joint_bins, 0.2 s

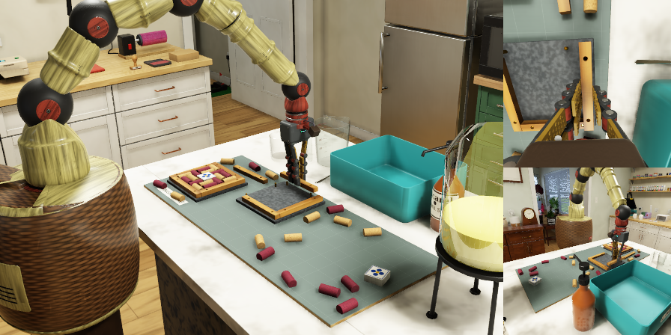R joints 35 39 28 71 0 41 -102, 588 -383 68, 0 -1 -100, 93 -37 0, 17. Torso joints 385. Base. Camera -879 -1191 832, 76 51 -40, 54 -84 -5

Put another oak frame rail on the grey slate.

127 129 128 127 128 127 128 24 128 128 128 128
